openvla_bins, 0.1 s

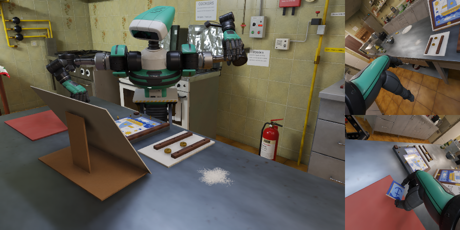R -453 -41 1278, -2 94 34, 97 10 -23, 29, tips 15 14 124, 15 74 125, 6 43 65, -9 41 58, -21 41 53. L 265 -272 1236, 2 98 18, -3 -18 98, 96, tips 15 12 123, 21 -106 124, 4 -106 125, -13 -107 122, -28 -104 102. Base. Camera 468, -1 -94 -34

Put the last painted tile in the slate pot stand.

149 128 127 128 109 123 39 128 128 128 128 128 128 128 128 128 128 128 128 128 128 128 128 128 128 128 128 128 255 128 128 128 128 128 128 128 128 128 128 128 128 128 128 128 128 128 128
